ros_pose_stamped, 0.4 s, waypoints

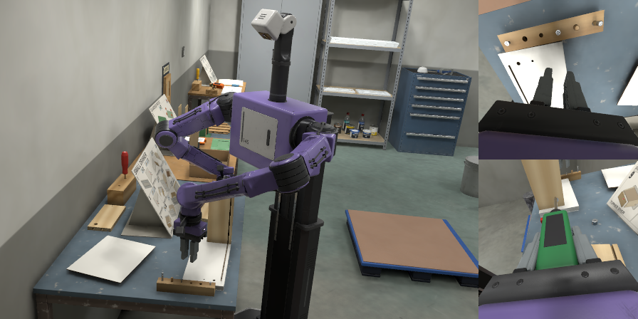R 135 -191 74, 63 73 -27, 76 -65 0, 46. L 463 109 89, 0 0 -100, 47 -88 0, 22. Base. Camera 1152 1204 878, -58 -74 -33, -80 60 7
right_pose: {position: {x: 0.1354, y: -0.1913, z: 0.0736}, orientation: {x: -0.724, y: -0.334, z: -0.548, w: 0.252}}
right_gripper: {position: 0.0462}
left_pose: {position: {x: 0.4627, y: 0.1094, z: 0.0887}, orientation: {x: -0.970, y: -0.242, z: 0.001, w: 0.001}}
left_gripper: {position: 0.0220}
base: {forward: 0.0000, left: 0.0000, turn_left: 0.000}

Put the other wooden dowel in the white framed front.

right_pose: {position: {x: 0.1355, y: -0.1912, z: 0.0735}, orientation: {x: -0.724, y: -0.334, z: -0.549, w: 0.252}}
right_gripper: {position: 0.0361}
left_pose: {position: {x: 0.5251, y: 0.1275, z: 0.0969}, orientation: {x: -0.918, y: -0.397, z: 0.003, w: 0.001}}
